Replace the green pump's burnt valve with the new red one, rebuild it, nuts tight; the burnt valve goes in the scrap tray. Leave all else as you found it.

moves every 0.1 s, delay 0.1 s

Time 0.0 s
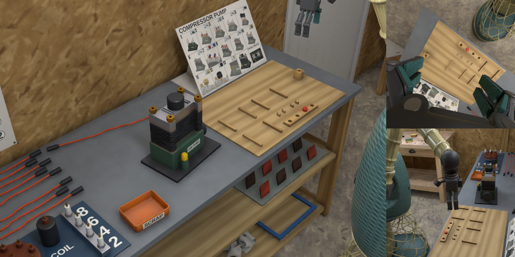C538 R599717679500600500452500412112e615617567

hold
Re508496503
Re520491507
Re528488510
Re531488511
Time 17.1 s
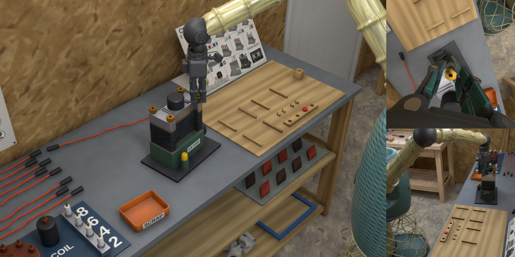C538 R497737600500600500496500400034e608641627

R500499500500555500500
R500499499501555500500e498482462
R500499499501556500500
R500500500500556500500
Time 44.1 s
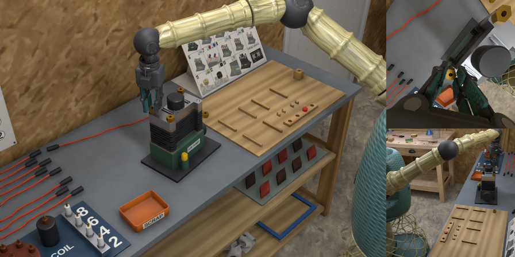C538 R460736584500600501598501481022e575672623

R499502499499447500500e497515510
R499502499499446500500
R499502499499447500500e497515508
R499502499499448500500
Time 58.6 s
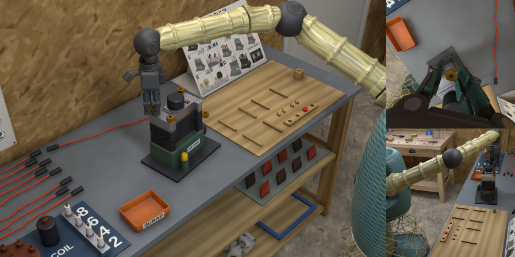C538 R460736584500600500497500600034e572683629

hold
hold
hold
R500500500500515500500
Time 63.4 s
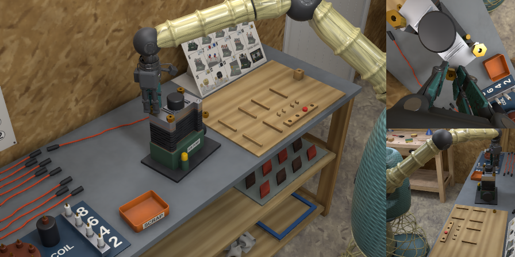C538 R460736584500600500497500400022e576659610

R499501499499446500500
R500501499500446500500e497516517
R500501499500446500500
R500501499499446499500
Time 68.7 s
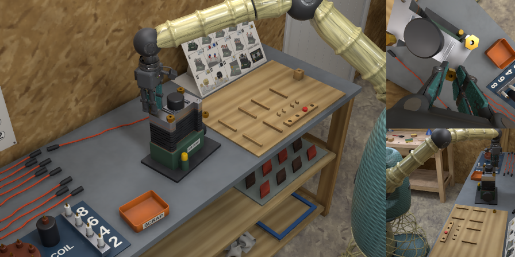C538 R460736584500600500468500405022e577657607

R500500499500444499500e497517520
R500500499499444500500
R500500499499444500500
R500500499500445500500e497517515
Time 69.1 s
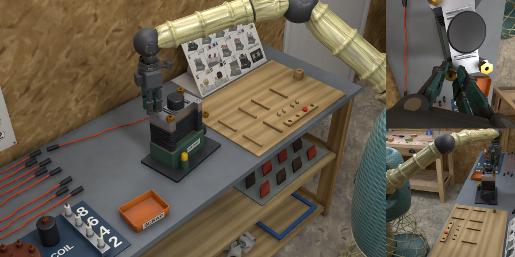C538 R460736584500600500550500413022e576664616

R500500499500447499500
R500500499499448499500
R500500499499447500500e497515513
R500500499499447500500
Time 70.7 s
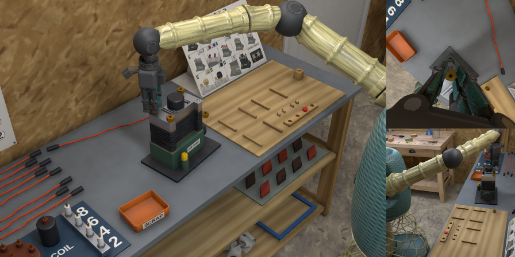C538 R460735584500600500519500598022e572682629

hold
hold
R500487500
R501475501
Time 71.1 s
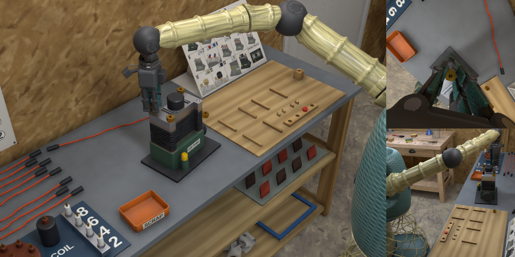C538 R460734584500600500519500598022e572682629

R505474505500504500500e505491500
R510482513500511500500e510492509
R519490527500520500500e521490521
R529494537500529500500e530488530
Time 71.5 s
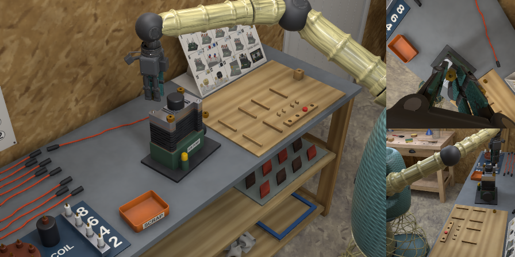C538 R463725588499600500531500595022e575677629

R535496545500536500500e537487535
R537499549500540499500e541487535
R537506549500539499500e541491534
R536513547500536499500e540495532
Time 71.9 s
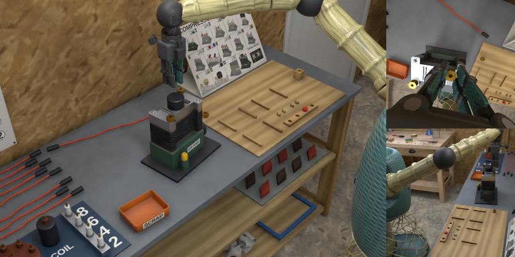C538 R478724608499600500576500565022e591672644

R534524544500535500500e537500530
R531533541500535500500
R529540538500539499500
R527542535500542499500e527506521
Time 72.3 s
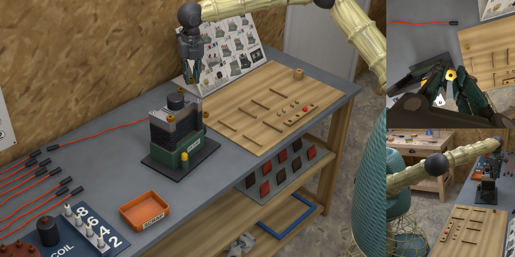C538 R493737628499600500599501515022e608671658

R526545534500542500500e525509520
R526546534500540500500e524508518
R526546534500539500500e522508516
R525545532500538500500e520508514
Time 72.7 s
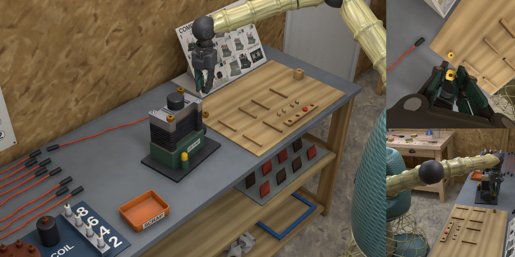C538 R504757643500600500589500454022e619675666

R523542529500536500500e516509512
R519538525501531500500e512509510
R512529516501520500500
R506520507500510500500
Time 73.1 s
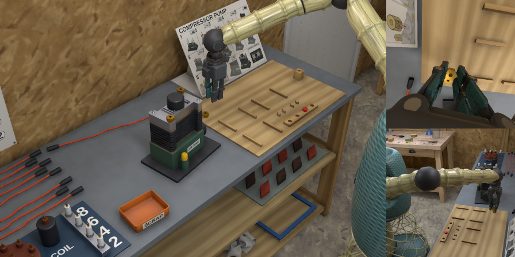C538 R513775655500600500555500417022e626679672

R503515502
R502515501
R501515501
R500515500
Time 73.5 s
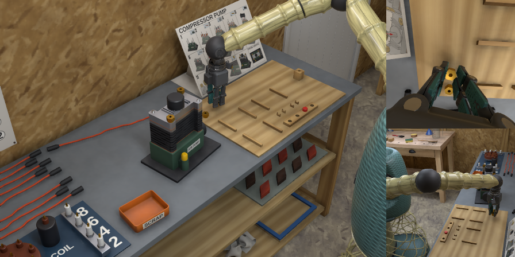C538 R515783657500600500551500414022e626681673

R500515499e496508502
R500514499e496508502
R500508500e499505502
hold
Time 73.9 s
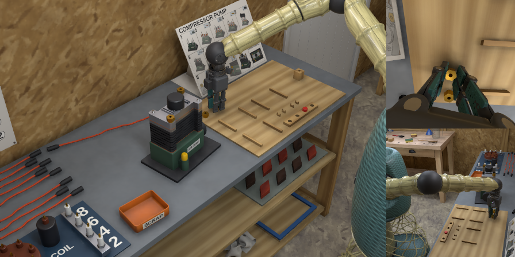C538 R515787657500600500551500414022e625684674

hold
R500506500500500500512
hold
hold
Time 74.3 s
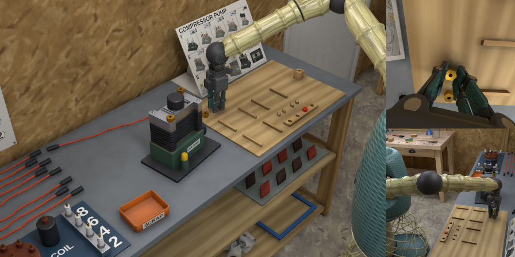C538 R515788657499600500551500414025e625684674

hold
R500496499
R499486499
R499475498500501500500
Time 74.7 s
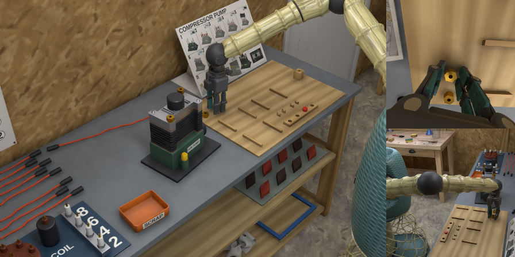C538 R515788657500600500551500414034e625684674

R496467492500507500500
R493464484500515499500e497481489
R488459475500523499500e492476483
R485456468501529500500e488470477
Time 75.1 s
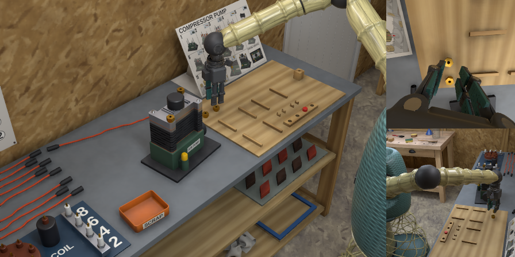C538 R513774652500600500537500407034e625677671

R483453464501532500500e486466472
R483452463500533500500e486466470
R483452464499533500500e486467468
R483453465500533500500e486468466
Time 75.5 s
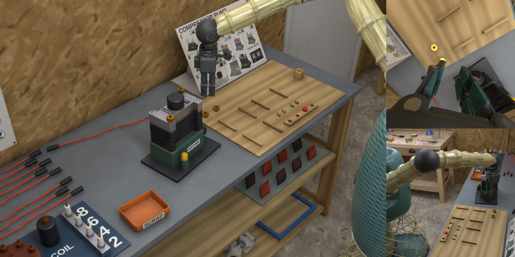C538 R505753636500600500488500401034e620663659

R482454463500533500500e486469463
R481455461500534500500e486471461
R480459458500535500500e484473458
R479465455500536500500e481474454
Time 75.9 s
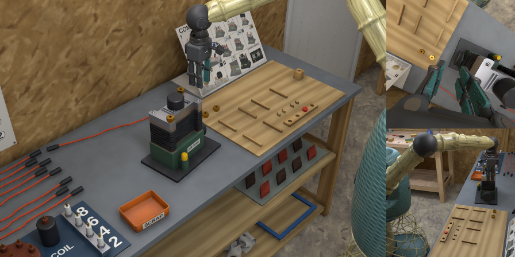C538 R497733620500600500441500420034e614649643

R476475450500536500500e478478451
R475483447500536500500e475483449
R474492446500535501500e474488448
R474498445500533501500e474492449
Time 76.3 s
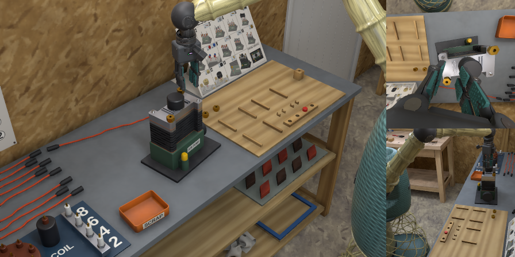C538 R487723598500600500407501463034e604639621

R475502448500531501500e474496451
R477503453500528501500e477499455
R484507466499521500500
R491511480499513500500
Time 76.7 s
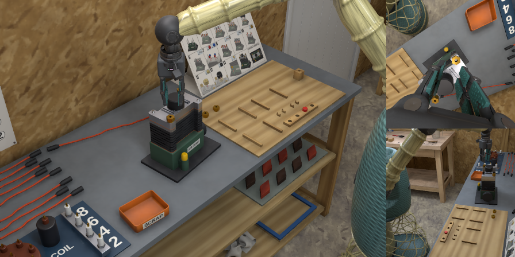C538 R477724576500600501400500507034e593637599

R496516492
R499519497500501501500
R500513499
hold
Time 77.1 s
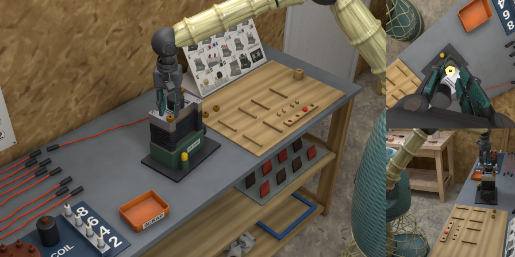C538 R475731572500600500401500515034e589639594

hold
hold
R501505500
R501510500
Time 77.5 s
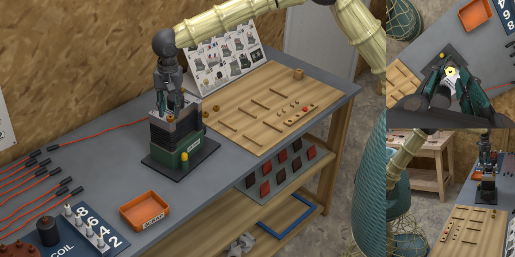C538 R475732572500600500401500515034e589639594

R501511500
R500509500
R500505500
R500502500500501500466
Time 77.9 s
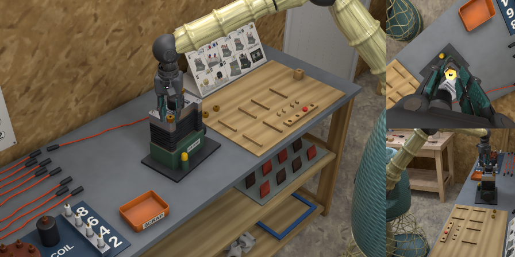C538 R475736572500600500401500515034e588640594

R500501500
R500500499500500500500
hold
R501500499500497500500
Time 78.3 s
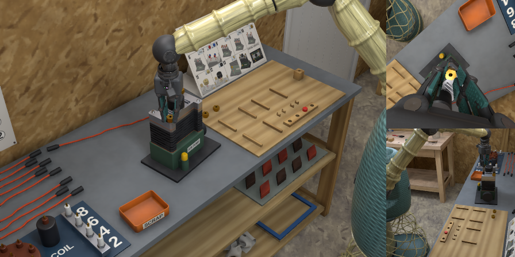C538 R475736572500600500401500515023e587640594

R501500499500485500500e499505513
R501500499500471500500
R501500500499457499500
R501500500499447499500e496518532
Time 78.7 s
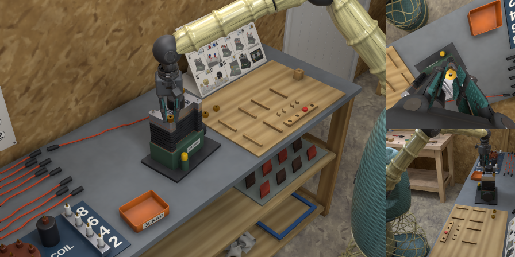C538 R475736572499600501401500484022e587642598

R501501499499444499500
R501501499499444499500e495521531
R500501499499443499500
R500501499499443499500e495522528
